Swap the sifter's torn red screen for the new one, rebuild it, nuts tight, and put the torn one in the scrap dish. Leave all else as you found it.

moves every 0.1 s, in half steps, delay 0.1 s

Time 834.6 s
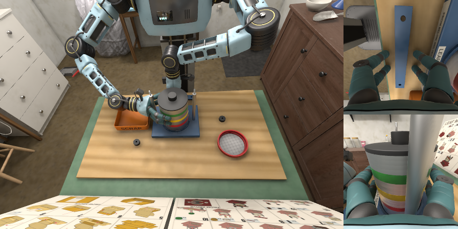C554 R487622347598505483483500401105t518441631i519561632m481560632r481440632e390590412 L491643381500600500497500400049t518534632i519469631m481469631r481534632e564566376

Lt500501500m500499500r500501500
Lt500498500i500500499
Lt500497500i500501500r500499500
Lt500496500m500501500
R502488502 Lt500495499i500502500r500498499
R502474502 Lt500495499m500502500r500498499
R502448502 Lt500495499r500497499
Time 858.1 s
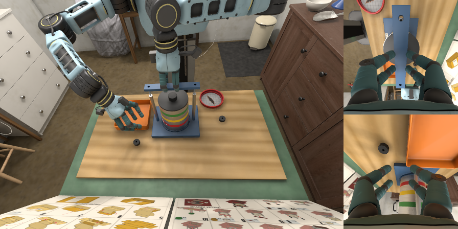C554 R453626334542590493486514598038t519473631i519527631m481526631r481474631e388563401 L491590346499600500496500400019t519517630i519482630m481482630r481517630e562542376

R497514480465384546500
R497514480471382544500
R497518480476380542500
R497524482484378541500
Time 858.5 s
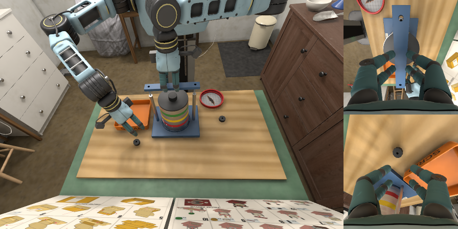C554 R451629330520598497421517559038t519473631i519527631m481527631r481473631e396561393 L491590346499600500496500400019t519517630i519482630m481482630r481517630e562542376

R497530482490390537500
R497538484496408530500 Lt499476488i500538475
R497532490499438520500
R500520496
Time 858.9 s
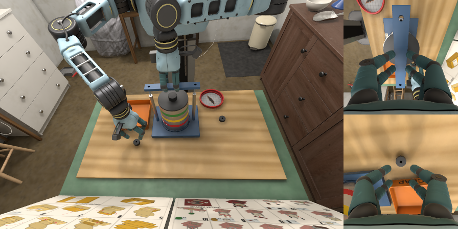C554 R450635327501600500400501505038t519473631i519527631m481527631r481473631e405562387 L491590346499600500496500400019t518518630i519482630m481482630r481517630e562542377

hold
R500500502498498500500
hold
hold
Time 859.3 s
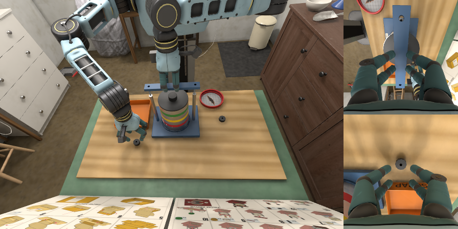C554 R450636326500600500400500500038t519473631i519527631m481527631r481473631e406563387 L491590346499600500496500400019t518518630i519482630m481482630r481517630e562542377

L502502502500498498500
L500506500500496498500
L500510500500496498500
L500510500
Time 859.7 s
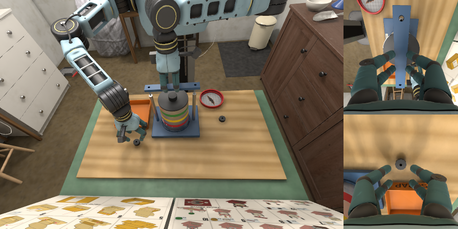C554 R450636326500600500400500500038t519473631i519527631m481527631r481473631e406563387 L491591346500600500498500400019t518518630i519482630m481482630r481517630e561543376

L502512502
L502512502
L502512502
L502512502
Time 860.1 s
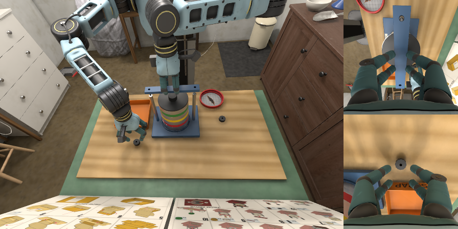C554 R450636326500600500400500500038t519473631i519527631m481527631r481473631e406563387 L491593346500600500498500400019t518518630i519482630m481482630r481517630e561544376

L502514502
L502514502
L502512502
L502512502
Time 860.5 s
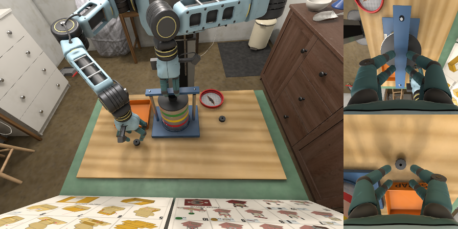C554 R450636326500600500400500500038t519473631i519527631m481527631r481473631e406563387 L491596346500600500498500400019t518518630i519482630m481482630r481517630e561545376

L502512502
L502512502
L502508502
L502504502
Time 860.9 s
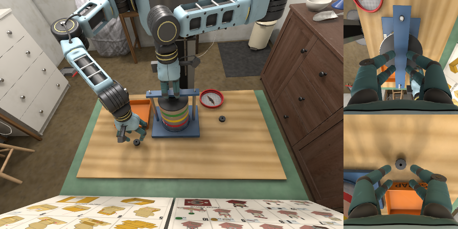C554 R450636326500600500400500500038t519473631i519527631m481527631r481473631e406563387 L491598346500600500498500400019t518518630i519482630m481482630r481517630e561546376

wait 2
L502500502t500485494i500525487m500526487r500476488
Lt500497499i500505498m500505498r500496498
Lt500502500i500498500m500498500r500502500
Lt500503500i500496500m500496500r500503500
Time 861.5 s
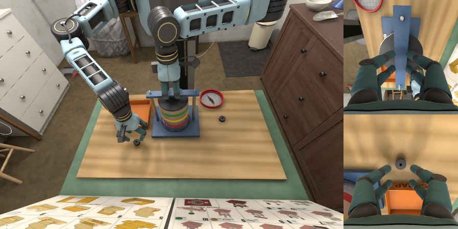C554 R450636326500600500400500500038t519473631i519527631m481527631r481473631e406563387 L491598346500600500498500400022t518519630i519481630m481480631r481519630e561546376

Lt500506500i500494500m500494500r500507500
Lt500507500i500493500m500493500r500508500
Lt500505501r500506501
Li500497501m500497501
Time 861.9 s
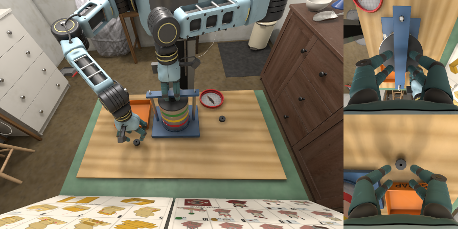C554 R450636326500600500400500500038t519473631i519527631m481527631r481473631e406563387 L491599346500600500498500400036t518526630i519474630m481474631r481526631e561546376

L502490504m500499500
L502468502
L516448501500496500500
L550438499500490500500
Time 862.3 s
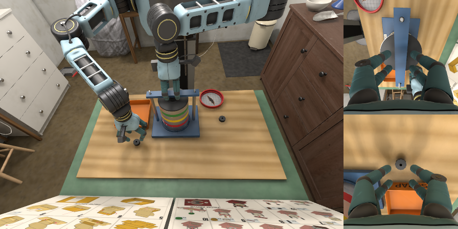C554 R450636326500600500400500500038t519473631i519527631m481527631r481473631e406563387 L491594346500600500499500400038t518527631i519473631m481473631r481527631e562544376

L588442497500480500500
R502498504 L620454493500468500500e594478524
L638468492500456500500
L646482491500448500500
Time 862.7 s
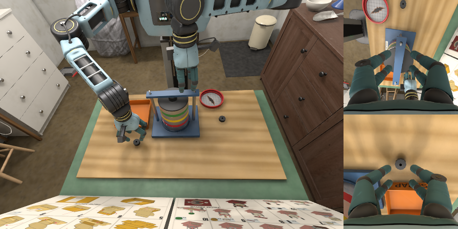C554 R450636327500600500400500500038t519473631i519527631m481527631r481473631e405563387 L509586344500600499516499401038t518527631i519473631m481473631r481527631e577540380

L644502491502444500500
L634534492502442500500
L612570493502442498500
L580604495500442498500
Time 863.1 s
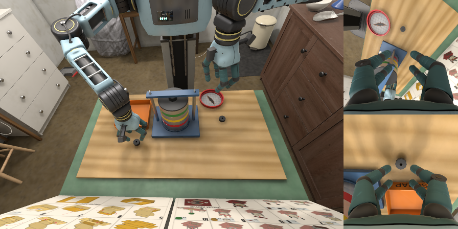C554 R450636327500600500400500500038t519473631i519527631m481527631r481473631e405563387 L533590342499600500548500413038t518527631i519473631m481473631r481527631e594543388

L546628499500442498500
L520640501500444500500
L506644504500446500500e498548494
Re504498498 L500644504500452500500
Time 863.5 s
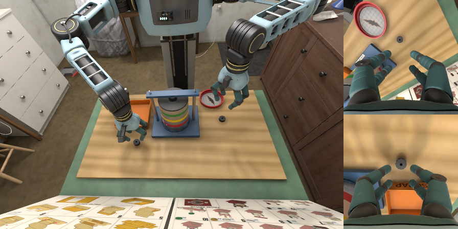C554 R450636327500600500400500500038t519473631i519527631m481527631r481473631e405563387 L539614342500600500575500434038t518527631i519473631m481473631r481527631e598552390

L500632504500464500500
L500608504498478500500
L500578502498488500500
L498542502
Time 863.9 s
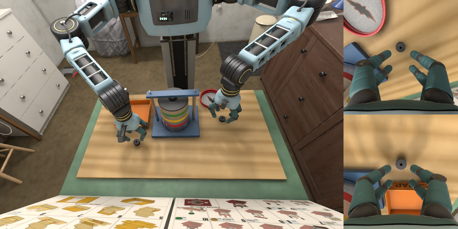C554 R450636327500600500400500500038t519473631i519527631m481527631r481473631e406562387 L539634342500600500586500448038t518527631i519473631m481473631r481527631e596559388

hold
hold
hold
hold
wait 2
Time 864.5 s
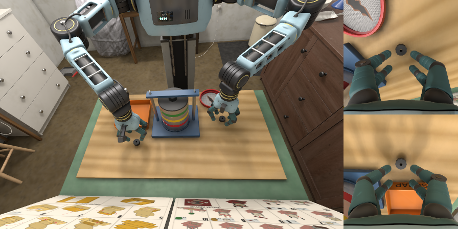C554 R450636327500600500400500500038t519473631i519527631m481527631r481473631e406562387 L539636342500600500586500449038t518527631i519473631m481473631r481527631e596560388

hold
L498498502
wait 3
R500514502 L500512500
R498530502 L500526500
R498538502 L500536500
R498534502t500506500i500494500m500494500r500506500 L498532502t500494500i500507500m500505500r500493500
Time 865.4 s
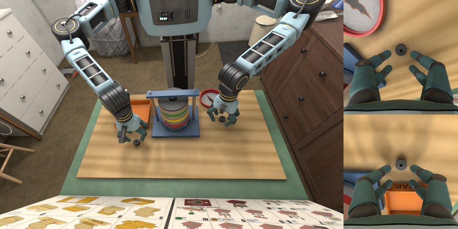C554 R450639327500600500400500500038t519473631i519527631m481527631r481473631e406564387 L539639342500600500586500449038t518527631i519473631m481473631r481527631e595562388

R500522502500500500500t500512500i500488500m500488500r500512500 L498520502t500488500i500513500m500511500r500487500
Rt500512500i500488500m500488500r500512500 Lt500488500m500511500
Rt500503499i500494498m500494498r500506498 Lt500495500i500506500m500506501r500494500
Rt500505497i500490496m500492496r500508496 Lt500501499i500500499m500504500r500496499
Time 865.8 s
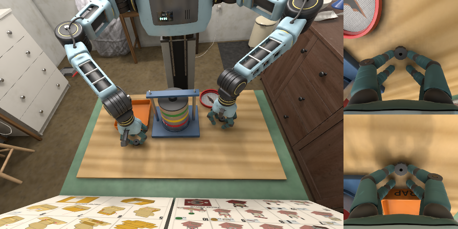C554 R450643327500600500400500500022t519482632i519520632m481516631r481483631e407565386 L538643342500600500586500449022t518518632i519481632m481482631r481517631e595563387

Rt500507496i500486494m500490495r500510495 Lt500496499i500506498r500497499
Rt500508497i500488496 Lt500492497i500512496m500507497r500492497
Rt500508498i500487496m500494498r500506498 L500500502t500489497i500516495m500511496r500488496
R500494502 L500496502t500489496i500517494m500510495r500489495
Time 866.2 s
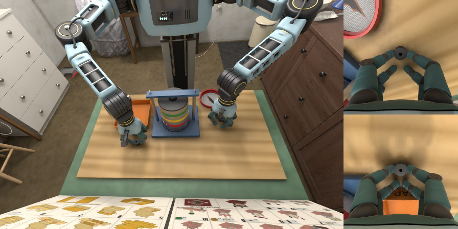C554 R450643327500600500400500500021t519482630i519518631m481508627r481492627e407565386 L538643342500600500586500449021t518518631i519481632m481487630r481511630e595563387

R500476502500498500500m500499500 L500478502m500506497r500493497
R500452502500492500500 L500452502500498500500
R500418502500466500500 L500412502500490500500
R500390502500434500500 L500378502500482500500
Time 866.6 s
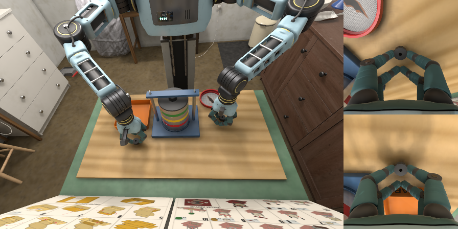C554 R450638326500600500400500497020t519482631i519518631m481507627r481493627e406562387 L538638341500600500587500450020t518517631i519481632m481492627r481505627e596560388

R498378504500404500500 L500356502500472500500
R500378504502386500500 L500346502500464500500
R498382502502378500500 L496344502502458500500
R500384502502374500500 L490346503502458500500
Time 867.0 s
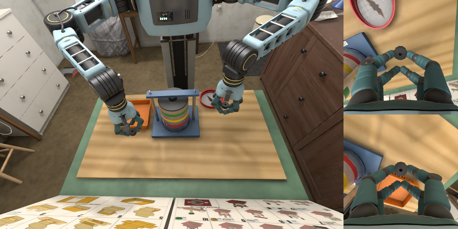C554 R450617327500600500418500443020t519482631i519518631m481507627r481493627e403554388 L538613342500600499594500466020t518517631i519481632m481492627r481505627e598551390

R502386504500374500500 L466360502502458500500
R509388509500374500500 L436380500500460500500e446444473
R521396523500374500500 L398422500500462500500e419454459
R538410540502374500500 L374466498500466500500
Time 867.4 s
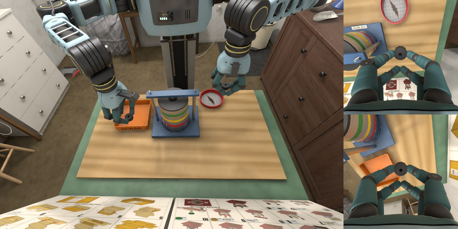C554 R451597327500600500481500402020t519482631i519518631m481507627r481493627e404547388 L532590341500600500600500490020t518517631i519481632m481492627r481505627e591541386

R560442560500378502500 L380500499500474500500
R575472574500388502500e510484497 L406514500
R575498574500418500500 L444512501500494502500
R564512562502450500500
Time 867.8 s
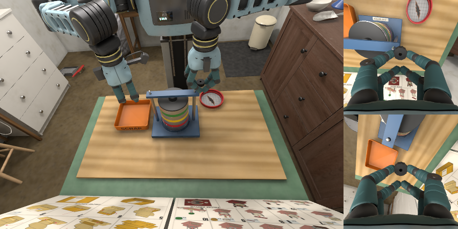C554 R461588337500600499551499414020t519482631i519518631m481507627r481493627e405543388 L512589341501600500600499505020t518517631i519481632m481492627r481505627e577540380

R540512540
R519508521502492500500
L500500502
hold
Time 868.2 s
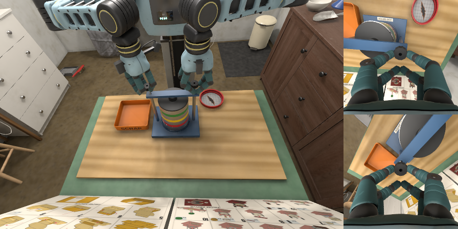C554 R468589344499600500563500423020t519482631i519518631m481507627r481493627e406544388 L510589341500600500600500505020t518517631i519481632m481492627r481505627e576540380

R500500502
hold
hold
L502500504
R500500502
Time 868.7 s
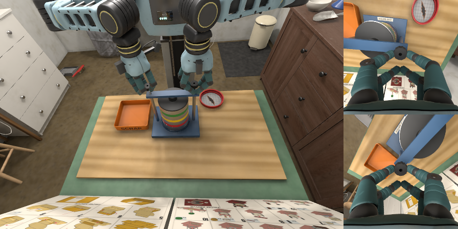C554 R468590344500600500563500423020t519482631i519518631m481507627r481493627e406544388 L510589341500600500600500505020t518517631i519481632m481492627r481505627e576540380

hold
hold
R500502504 L502500502
R502506504 L504504500
R504510504 L504508498500500498500
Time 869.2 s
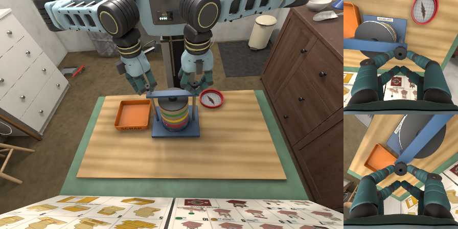C554 R468590344500600500563500423020t519482631i519518631m481507627r481493627e406544388 L511590341500600500600500505020t518517631i519481632m481492627r481505627e577540380

R504512504 L504512498
R502512504 L502514500
R500512502500500498500 L500514502
R500512502 L500512502
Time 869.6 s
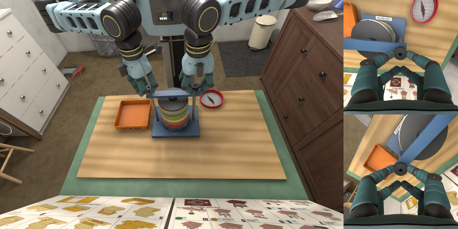C554 R468592344500600500563500423020t519482631i519518631m481507627r481493627e406545387 L511592340501600500600499505020t518517631i519481632m481492627r481505627e576541380

R500512502 L500514504
R502510502
L502506502
hold
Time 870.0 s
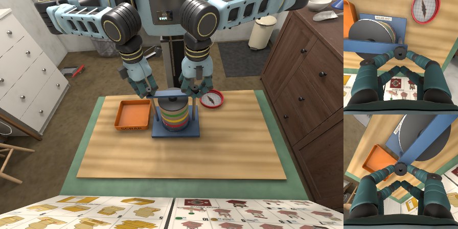C554 R468594344500600500563500423020t519482631i519518631m481507627r481493627e405546387 L511594340500600500600499505020t518517631i519481632m481492627r481505627e577542380

hold
hold
R502498504500508500500 L502500502498508500500t500491497
R499498510500548500500t500513495i500481492m500493497r500507497 L494500502500548500500t500487495i500524490m500509496r500491496
R497498516500594500500t500515494i500477490m500489495r500511495 L486500505500594500500t500484494i500528487m500512494r500488493
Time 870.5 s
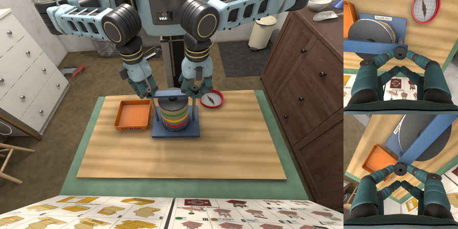C554 R468595344501600500561500421020t519482631i519518631m481507627r481493627e405546388 L511594340500600500600500502020t518517631i519481632m481492627r481505627e576542379

R497500520500628500500t500517493i500476489m500488494r500512494 L482500507500626500500m500513494r500488493
R501498522500640500500t500516494i500475489e492490506 L483500511500638500500m500512494
R505498524500642500500e498484504 L485500517500640500500
R509498521502642500500 L487500519500642500500
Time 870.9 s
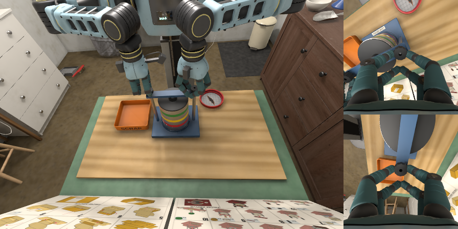C554 R467595347501600500491500400019t518483630i519518631m481506627r481495626e403544389 L507594341500600500575500434019t518517631i519481632m481493627r481504627e574544378

R513500519502642500500 L491500523500642500500
R517498517500642500500 L495500524500642500500
R521498513500642500500 L501500524500642500500
R523500509500644500500e514486495 L505500524500642500500
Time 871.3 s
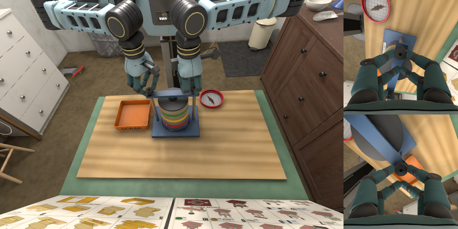C554 R469595350500600500418500443019t518483630i519518631m481506627r481495626e404543389 L505594345501600500498500400019t518517631i519482631m481493627r481504627e574546378

R522500505500644500500e516484495 L511500523500642500500
R522500501500642500500e520486493 L515500521500642500500
R522500497500642500500e522486493 L519500517500642500500
R520500493500642498500e522486493 L521500515502642500500
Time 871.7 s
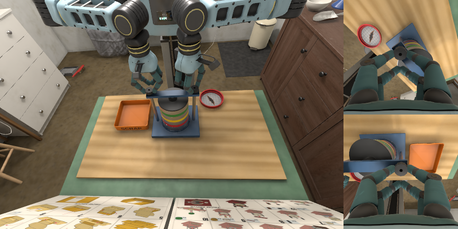C554 R473595351500600500403500526019t518483630i519518631m481506627r481495626e407540388 L507594349501600499423500437019t518517631i519482631m481493627r481504627e577547379

R517500489500642498500 L525500509502640500500
R515500485500642498500 L524500505500640500500
R511500483500642500500 L524500499500642500500
R507500482500642500500 L524500495500642500500
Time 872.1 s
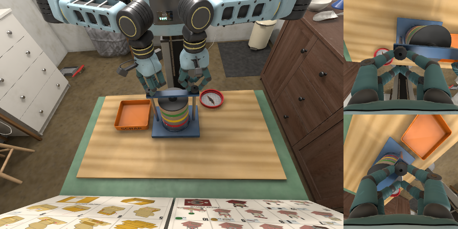C554 R475595348500600500458500591019t518483630i519518631m481506627r481495626e410538387 L511594350500600500402500517019t518517631i519482631m481493627r481504627e581549380

R501500482500642500500 L521500491502642500500e508500504
R497500482500644498500e510484501 L519500487500642500500e508502502
R493500484500644500500 L515500483500642500500e502506500
R489500487500642500500 L511500481500642500500e498508498
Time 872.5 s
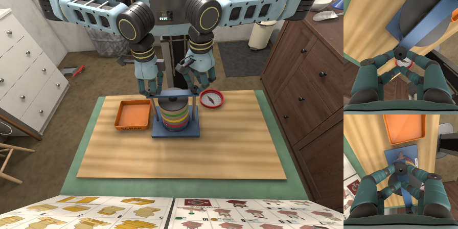C554 R475595345500600500542500591019t518483630i519518631m481506627r481495626e412535387 L514594348500600500450500586019t518517631i519482631m481493627r481504627e583550381

R485500491500642500500 L505500480500642498500e492504496
R484500493500642500500 L501500480500642498500
R482500497500642500500 L495500480500642500500
R482500501500636500500t500512496i499481492m500491496r500508496 L493500482500634500500t500488496i500521491m500509496r500491496
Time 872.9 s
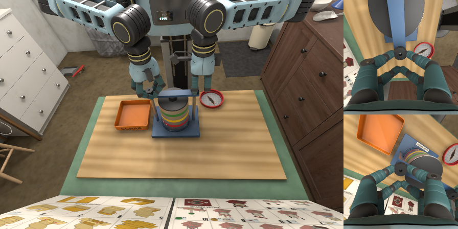C554 R472595342500600500596500526019t518483630i519518631m481506627r481495626e411532389 L515594344500600500533500594019t518517631i519482631m481493627r481504627e581550380

R488500505500602500500t500504499i500493498m500497499r500503499 L493500488500602500500t500496499i500508498m500503499r500497499
R494500504500562500500t500499500i500501500m500501500r500499500 L496500494500562500500t500501500i500499500m500499500r500501500
R498500502500528500500t500497500i500503500m500503500r500497500 L500500498500528500500t500503500i500497500m500497500r500503500
R500500502t500496500i500505500m500505500r500495500 Lt500505500i500495500m500495500r500505500
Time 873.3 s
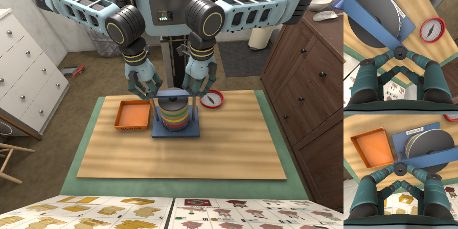C554 R470595343501600500595500470022t518480631i519519631m481507627r481493627e410531390 L513594342500600500579500561022t518518631i519480632m481492628r481506628e579551379

Rt500494500i500507500m500512502r500488502 L502500502t500508500i500494499m500489502r500514502
Rt500494500i500504500m500513503r500487503 Lt500505500m500488503r500515503
Rt500498500m500511503r500488503 Lt500502500i500499500m500489503r500513503
Rm500508502 Li500501500r500508502
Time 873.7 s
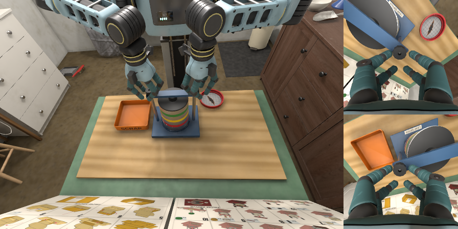C554 R470595342501600500595500467035t518474631i519524631m481518629r481482629e410531390 L514595341500600500580500560035t518525631i519474631m481481630r481518629e579551379

Rt500502500r500495501 Lm500496501
Rm500503501r500497501
R498498502 L500500502
Lm500499500r500501500
hold
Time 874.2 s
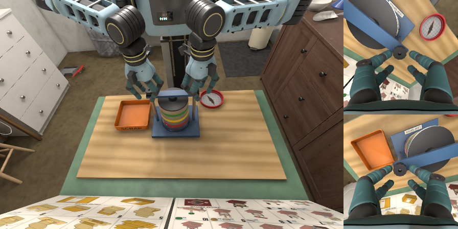C554 R470595342501600500595500468033t518476631i519524631m481524631r481476631e410531390 L514595341500600500580500560033t518525631i519475631m481476631r481523631e579551379

hold
R508500502498452500500 L505498510500452500500
R514500501498404500500 L509498515500404500500
R520500505498368502500 L511498521500368500500
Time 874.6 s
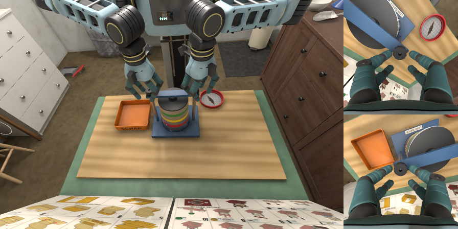C554 R471595342501600500598499482033t518476631i519524631m481524631r481476631e410532389 L514595342500600500570500571033t518525631i519475631m481476631r481524631e580551380

R523498509500360502500 L507500522498360500500
R521498513500356502500e511512489 L501500524498356500500
R519498515500356500500e506510494 L497500524500356500500
R513498519500356500500 L493498524500356500500
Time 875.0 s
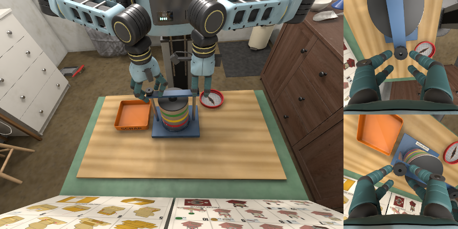C554 R474595343500600500578500562033t518476631i519524631m481524631r481476631e412534387 L515595346500600499493501600033t518525631i519475631m481476631r481524631e583550381

R509500521500358500500 L487498523500358500500e498490500
R503498524500358500500 L483498519500358500500e494490498
R499500524500358500500 L481498515500358502500e490490497
R495498524500358500500 L479498511500356500500e484490495
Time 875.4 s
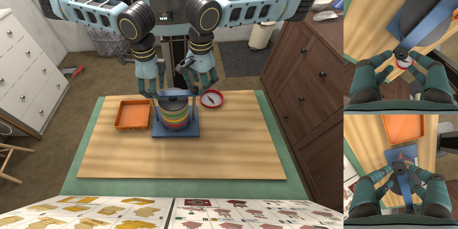C554 R476595347500600500502500600033t518476631i519524631m481524631r481476631e410536387 L513595349500600500419500559033t518525631i519475631m481476631r481524631e582549380

R491498523500358500500 L478498507498356500500
R487498521500356500500 L476498501498356500500
R483498517500356502500 L476498497498356500500
R481498513500356502500e482512505 L480500493500356502500
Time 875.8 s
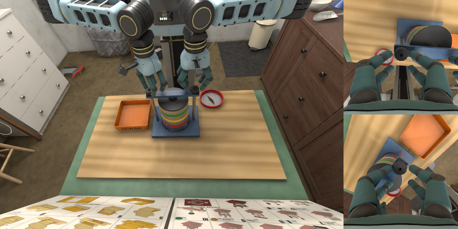C554 R474594350500600500425500566033t518476631i519524631m481524631r481476631e407540388 L509594350500600500403500475033t518525631i519475631m481476631r481524631e578547379

R481500509500358500500e482510507 L483500489500358502500
R478500505500358500500 L487500485500358500500
R478500499500358500500 L491498483500358500500
R480498493500356502500 L495498480498356500500
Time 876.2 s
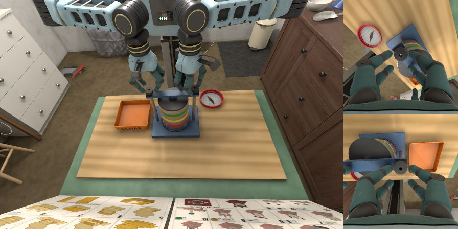C554 R471595352500600500401500485033t518476631i519524631m481524631r481476631e403542390 L506595347500600500457500410033t518525631i519475631m481476631r481524631e575546378

R481498489500356502500 L501498480498356500500
R485498487500358502500 L505498482498358500500
R489498485500358500500e500508498 L509498483500358500500
R493498482500358500500e508506494 L513498485500358500500
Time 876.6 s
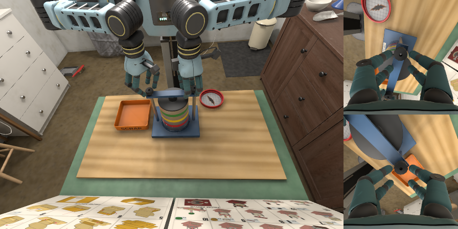C554 R467594349500600500448499414033t518476631i519524631m481524631r481476631e402544390 L506594343500600500542500409033t518525631i519475631m481476631r481524631e574545378

R497498480500356500500e508508494 L517500487500356500500
R503498480500356502500e515508489 L522498493498356500500
R507500482500362502500t500506500i500494500m500494500r500505500e517508489 L522498497498364500500t500494500i500506500m500506500r500494500
R509498487500398502500t500501500i500497500m500497500r500502500 L518498499498398502500t500498499i500503499m500503499r500497499
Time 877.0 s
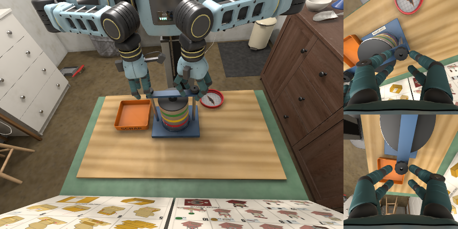C554 R467594345500600500533500406033t518476631i519524631m481524631r481476631e404545388 L509594341501600500597499474033t518524631i519475631m481476631r481524631e576543379

R506498494500438500500t500506498i500489497m500489497r500511497 L510500501500438502500t500493498i500511497m500511497r500489497
R504498500500472500500t500505500i500495500m500495500r500504500 L504498502500472500500t500495500i500505500m500505500r500496500
Rt500504500i500501500r500504500 Lt500497501i500501501m500503501
Rt500497501i500501500m500498501r500502501 Lt500503501i500498501m500501502r500499502
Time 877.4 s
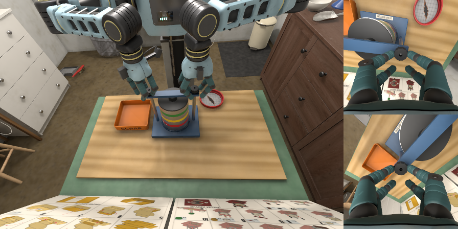C554 R468594344500600500565500424023t518481630i519520631m481516630r481483630e405546388 L511594341500600500599500512022t518519631i519481631m481484630r481517630e577543379

Rr500503501 Lt501500500i500501500m500500501r500499501
R500500502t500504499i500492498m500495498r500504499 Lt500493498i500511496m500509497r500492497
Rt500512496i500483494m500487494r500512495 Lt500485495i500521492m500517492r500483492
R498500504500512500500t500517494i500475490m500479490r500520490 L498500502500512500500t500483493i500525489m500522489r500479489e498496500
